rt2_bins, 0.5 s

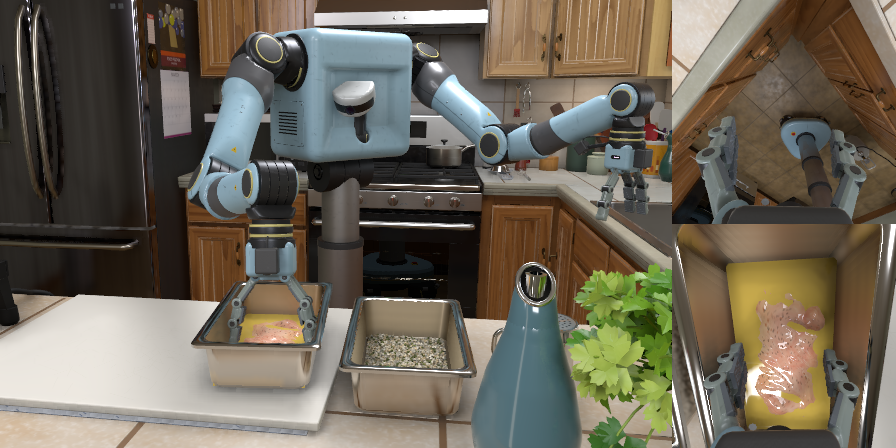R 527 -513 31, 17 -11 -98, -64 -77 -2, 90. L 614 241 141, 0 0 -100, 0 -100 0, 104. Camera 1259 -935 386, -79 58 -21, 59 81 0

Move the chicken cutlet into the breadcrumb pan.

0 128 128 126 128 128 129 58 128 128 128 128 128 128 0
